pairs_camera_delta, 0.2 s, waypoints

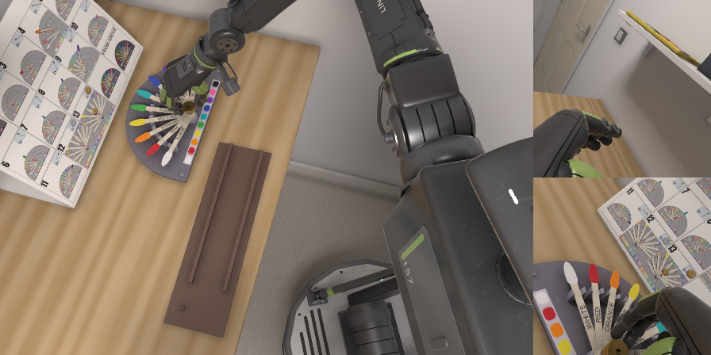R -166 -156 1113, 2 37 93, -97 25 -8, 31, tips 15 24 124, 24 70 126, 6 70 125, -10 41 65, -21 40 59. L -160 327 542, -80 -32 51, 51 -81 29, 96, tips 15 12 123, 21 -106 124, 4 -106 125, -13 -107 122, -28 -104 102. Base. Camera 1035, -1 -37 -93

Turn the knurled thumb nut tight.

R: position x=-1 y=+2 z=+0 rotation rx=-0.4 ry=-2.4 rz=-6.1 grip=+1 thumb thumb_x=-1 thumb_y=+0 thumb_z=+0 index index_x=+0 index_y=-1 index_z=+0 ring ring_x=+0 ring_y=+0 ring_z=+0 little little_x=+0 little_y=+0 little_z=+0 | L: position x=-1 y=+0 z=+0 rotation rx=+0.0 ry=+0.0 rz=-0.1 | base forward=+0 left=+0 turn_left=+0.0
